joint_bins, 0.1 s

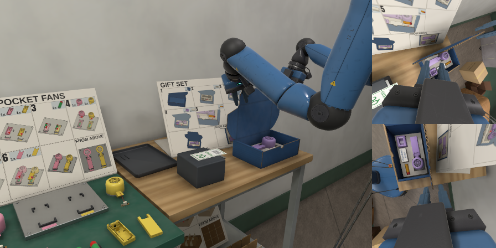R joints -6 24 85 23 -102 -88, 589 -79 196, 7 39 -92, 98 14 14, 24. L joints 14 6 112 35 -100 -25, 524 194 230, 37 -50 -79, -46 -83 31, 24. Torso joints 780. Base. Camera -278 865 468, 83 -47 -31, -49 -87 2

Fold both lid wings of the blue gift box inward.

128 128 128 128 128 128 65 130 132 122 126 127 100 65 128 128 128 128
